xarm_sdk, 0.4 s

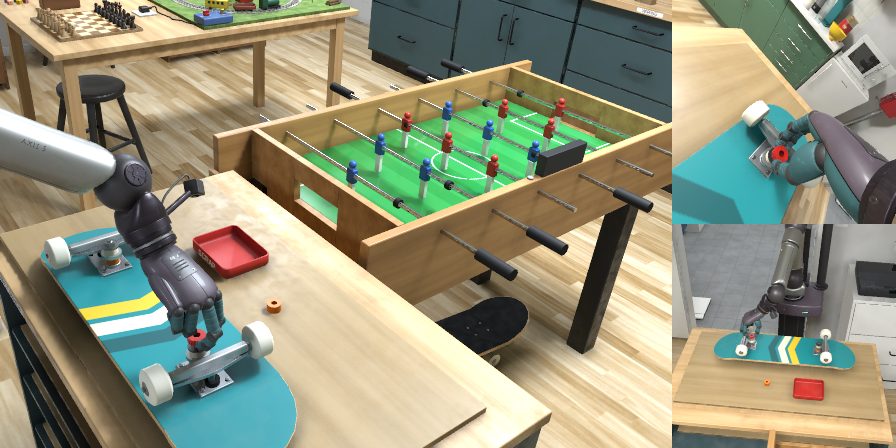R 500 -136 117, -1 1 -100, 32 -95 -1, 18, tips 15 29 124, 24 61 126, 7 63 125, -10 41 57, -22 41 52. Camera 197 -854 774, 51 69 -52, 82 -57 6
arm.set_servo_cartesian([500.3, -135.6, 116.8, -179.5, 0.3, 18.8])
arm.set_gripper_position(159)
arm.move_thumb(15.3, 29.2, 124.3)
arm.move_index(23.9, 61.4, 125.9)
arm.move_middle(6.5, 62.9, 125.0)
arm.move_ring(-9.8, 41.3, 56.9)
arm.move_little(-21.7, 41.2, 51.7)

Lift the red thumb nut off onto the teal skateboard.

arm.set_servo_cartesian([499.5, -135.1, 117.0, -179.7, -0.1, 59.6])
arm.set_gripper_position(25)
arm.move_thumb(15.4, 40.0, 121.3)
arm.move_index(23.3, 56.6, 123.8)
arm.move_middle(6.6, 59.7, 123.1)
arm.move_ring(-10.6, 41.9, 55.8)
arm.move_little(-21.3, 41.1, 51.7)
